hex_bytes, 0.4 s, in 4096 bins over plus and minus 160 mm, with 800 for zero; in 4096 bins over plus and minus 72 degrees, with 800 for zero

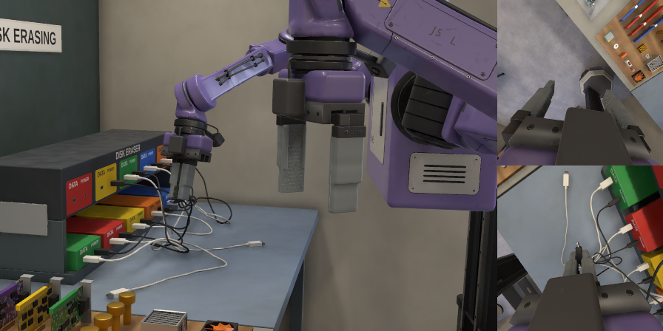R -137 277 1351, -13 96 -24, -87 0 49, 11. L 72 131 675, 0 100 0, -42 0 91, 94. Base. Camera 1292, 0 16 99, 100 -2 0

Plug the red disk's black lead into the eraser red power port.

A7B97884F6EF804B93FFF800800800800800800000800800800
